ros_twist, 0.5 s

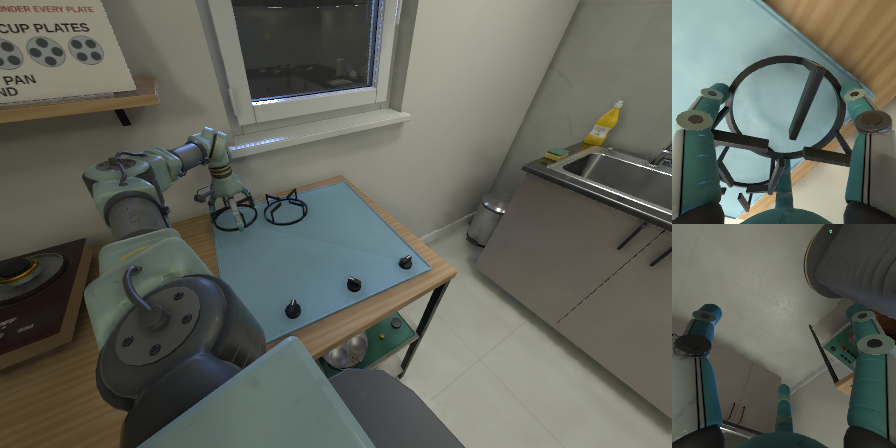R 346 -318 303, 0 0 -100, 0 100 0, 142, tips 0 -82 147, 71 41 147, -71 41 147. L 229 776 56, 0 -1 -100, -76 65 0, 132, tips 0 76 149, 64 -36 149, -64 -36 148. Base. Head 50 40. Camera 78 69 558, 48 59 -65, 77 -64 0

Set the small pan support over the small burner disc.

right_twist: {linear: {x: 0.000, y: -0.001, z: 0.000}, angular: {x: 0.00, y: 0.00, z: 0.00}}
right_gripper: {position: 0.142}
right_thumb: {thumb_x: 0.000, thumb_y: 0.000, thumb_z: 0.000}
right_index: {index_x: 0.000, index_y: 0.000, index_z: 0.000}
right_middle: {middle_x: 0.000, middle_y: 0.000, middle_z: 0.000}
left_twist: {linear: {x: -0.035, y: -0.202, z: 0.119}, angular: {x: 0.00, y: -0.01, z: -0.90}}
left_gripper: {position: 0.118}
left_thumb: {thumb_x: 0.000, thumb_y: 0.000, thumb_z: 0.000}
left_index: {index_x: 0.000, index_y: 0.000, index_z: 0.000}
left_middle: {middle_x: 0.000, middle_y: 0.000, middle_z: 0.000}
cmd_vel: {linear: {x: 0.000, y: 0.000}, angular: {z: 0.000}}
head: {pan: 0.00, tilt: 0.00}
